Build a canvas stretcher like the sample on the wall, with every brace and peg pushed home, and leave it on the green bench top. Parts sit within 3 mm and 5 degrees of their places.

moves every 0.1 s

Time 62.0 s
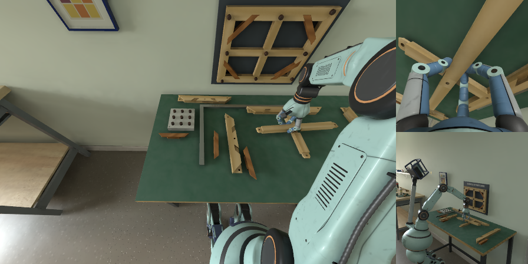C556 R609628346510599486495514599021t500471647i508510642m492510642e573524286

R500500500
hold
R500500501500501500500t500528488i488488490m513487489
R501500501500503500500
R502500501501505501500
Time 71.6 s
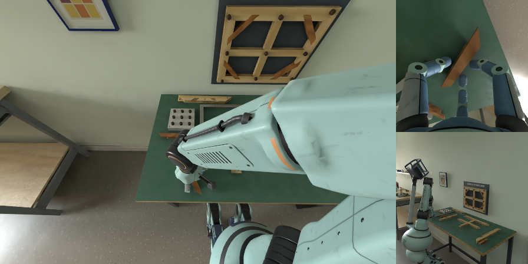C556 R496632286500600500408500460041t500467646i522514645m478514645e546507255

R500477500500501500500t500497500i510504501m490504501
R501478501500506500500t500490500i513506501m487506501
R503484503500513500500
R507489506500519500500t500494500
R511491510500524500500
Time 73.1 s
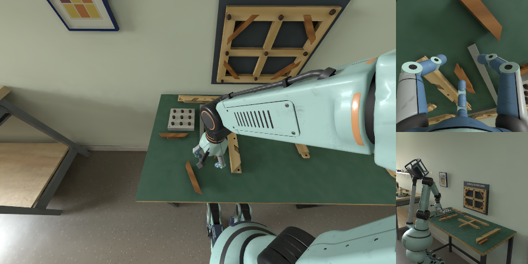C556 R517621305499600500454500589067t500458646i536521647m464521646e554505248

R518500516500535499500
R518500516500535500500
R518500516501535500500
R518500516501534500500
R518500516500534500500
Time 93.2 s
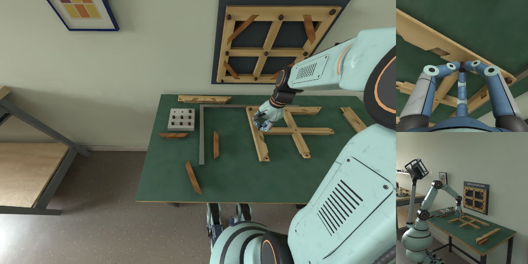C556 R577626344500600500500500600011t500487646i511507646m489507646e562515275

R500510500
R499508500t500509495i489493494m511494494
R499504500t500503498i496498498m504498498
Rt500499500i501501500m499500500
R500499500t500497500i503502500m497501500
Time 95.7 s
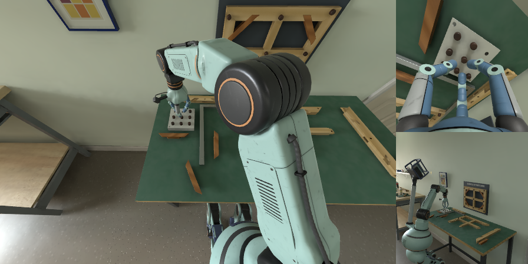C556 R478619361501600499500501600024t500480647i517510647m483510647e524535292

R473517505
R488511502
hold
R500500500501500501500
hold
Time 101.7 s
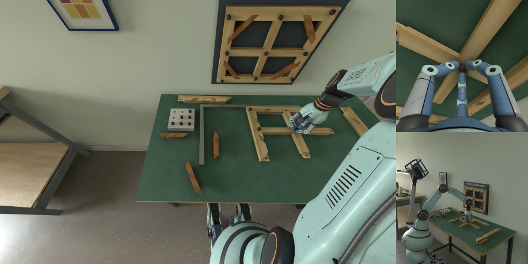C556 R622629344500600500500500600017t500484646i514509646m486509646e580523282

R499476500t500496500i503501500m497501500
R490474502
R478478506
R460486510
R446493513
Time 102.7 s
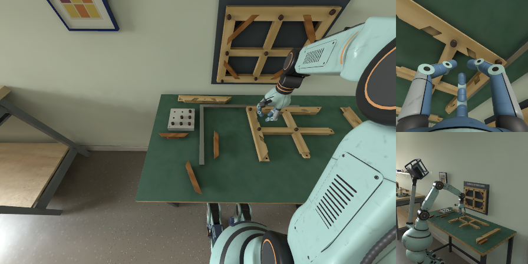C556 R579617354501600500500500600024t500480646i517510646m482510646e562517278

R437500514
R437500515
R437501515
R437500515
R437500514
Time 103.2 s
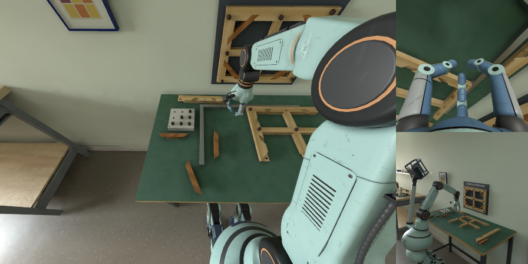C556 R545617361501600500500500600024t500480646i517510646m482510646e552520283

R438500514
R437501514
R436501515
R437502514
R440507514
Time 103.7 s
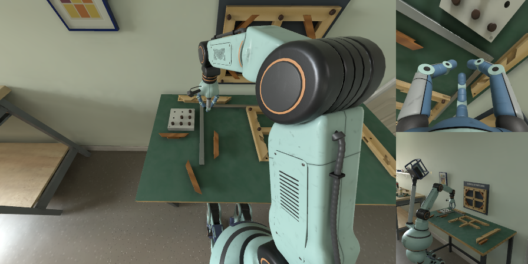C556 R510617369501600500500500600024t500480646i517510646m482510646e539529292

R446513513
R459517509
R474516505
R488510503
hold
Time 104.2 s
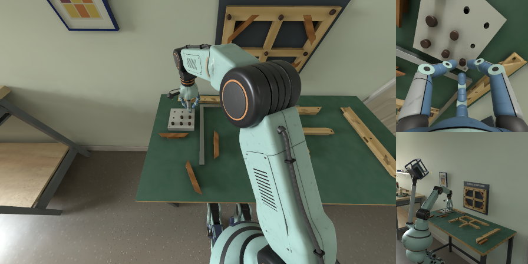C556 R491624373500600500500500600024t500480646i517510646m482510646e529539298

hold
hold
R500505500
R500510500
R500512500
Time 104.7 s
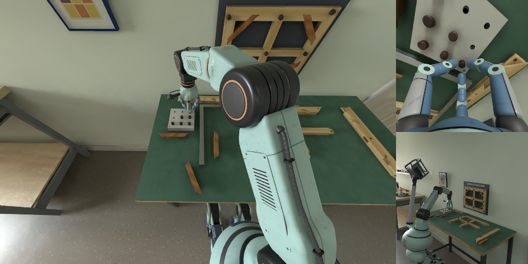C556 R491626373500600500500500600024t500480646i517510646m482510646e529540299

R500510500t500504500i497498500m503498500
R500506500
Rt500504500i497498500m504498500
Rt500504500i496498500m504498500
Rt500504500m504498500
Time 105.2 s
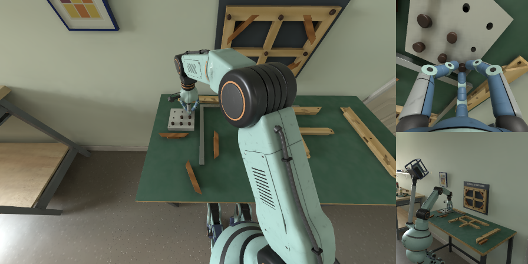C556 R491629373500600500500500600015t500485646i514508646m486508646e528540299

Rt500499500i500501500m501500500
Rt500504498i494497497m506497497
Rt500509495i488493493m512493493
R500498500t500512494i485491491m515491491
R500487500
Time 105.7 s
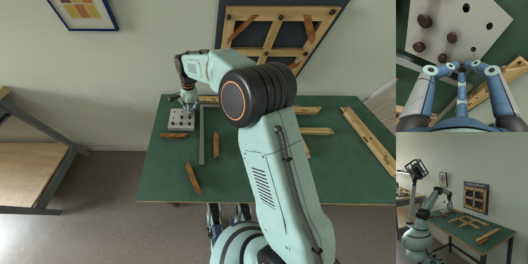C556 R491629373500600500500500600011t500487646i512507645m489507646e528540299

R502475500
R508472500
R517475500
R535484501
R552491502
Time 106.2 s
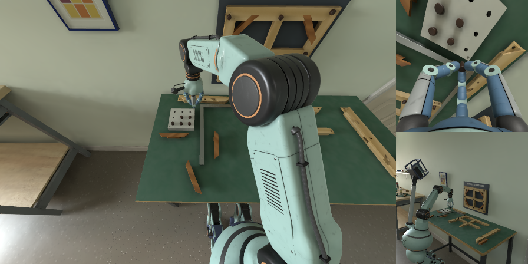C556 R500617373500600500500500600011t500487646i512507645m489506646e534534296

R562497502
R564499502
R564500502
R564500502
R563500502
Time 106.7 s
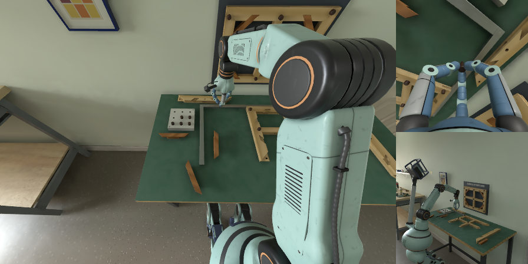C556 R534616374499600500500500600011t500487646i512507645m489506646e548528293

R563500501
R565500502
R564500502
R564500502
R565500501
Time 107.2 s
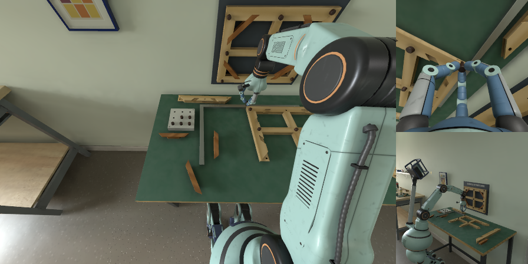C556 R568616376499600500500500600011t500487646i512507645m489506646e561528293

R564500501
R564500502
R564501502
R563502502
R562506501
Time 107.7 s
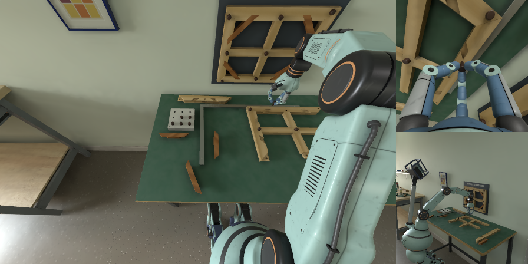C556 R603616377499600500500500600011t500487646i512507645m489506646e575535297

R555512501
R541515501
R526515501
R512510500
hold
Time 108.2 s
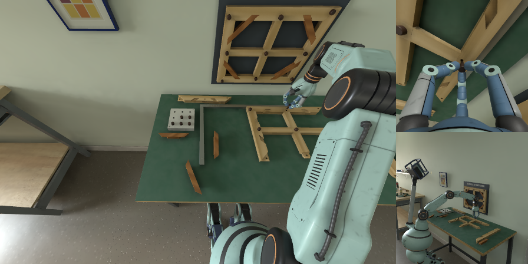C556 R623623377499600500500500600011t500487646i512507645m489506646e585544301

hold
hold
hold
R501505500
R501510500
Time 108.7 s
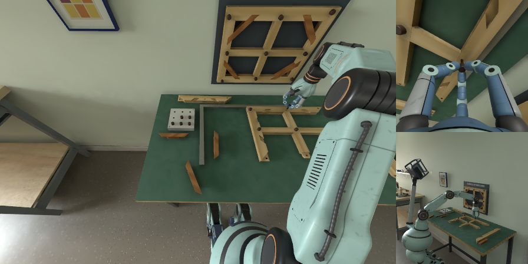C556 R623623377500600500500500600011t500487646i512507645m489506646e585544301

R501512500
R500511500
R500510500
R500508500t500508496i490494494m510494494
Rt500503498i497498498m503498498
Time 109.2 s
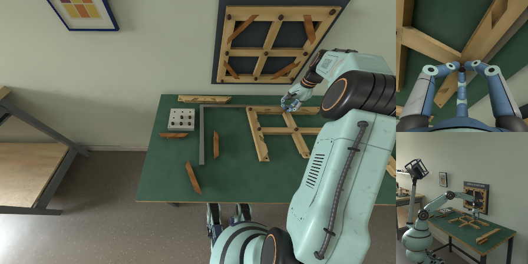C556 R623629377500600500500500600011t500486646i512507645m489506646e586546302

R500500500t500499500i501501500m499501500
Rt500497500i503502500m497502500
R500496500t500495500i504502500m496502500
R500486500t500492500i507504500m493504500
R499476500500499500500t500493501i506503501
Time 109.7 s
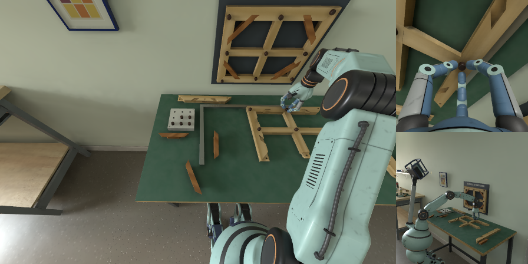C556 R623627377500600500500500600022t500481646i516509645m484509646e586545301

R494475501500493500500t500484501i515508501m485509501
R487480502499486500500t500482501i516509501m483510501
R474486505499477500500
R462492507499470500500
R455496507499466500500i503502500
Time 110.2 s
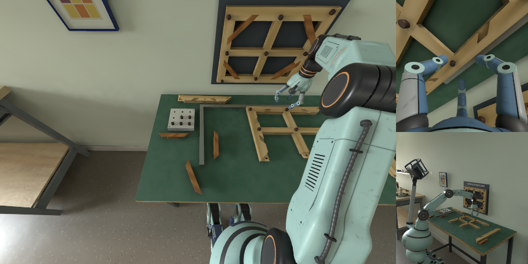C556 R612617379500600499468501595063t500460647i534519647m466520647e580541300

R453498507499465499500
R453500507499465499500
R454500508499465500500
R454501508499465500500
R454500508500465500500
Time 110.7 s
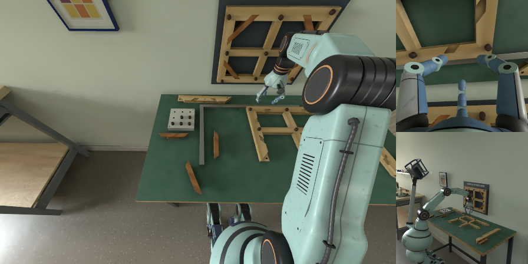C556 R587617383502600499417503555065t500460647i535520647m465520647e568537301

R454500507500465500500
R453500507500465500500
R454500507500466499500
R454500507500466499500
R453500507500465499500
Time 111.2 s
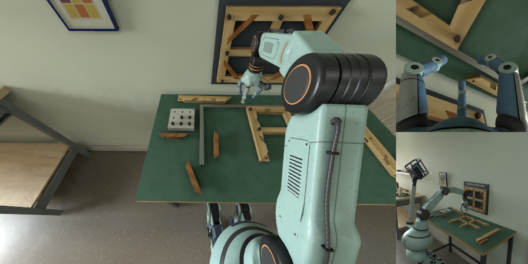C556 R562617386504600501400504492065t500460647i535520647m465520647e557537301

R454500507500465500500
R455500507500466500500
R455500507500466500500
R454500507500465500500
R454500507501465500500
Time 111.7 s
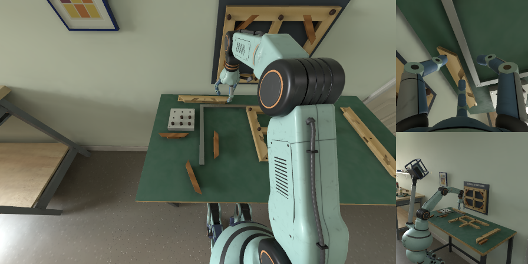C556 R537617390504600503426505433065t500460647i535520647m465520647e547540304

R454502507501465500500
R455505507501465500500
R459512506501467500500
R465519505501469500500
R475521504501475500500
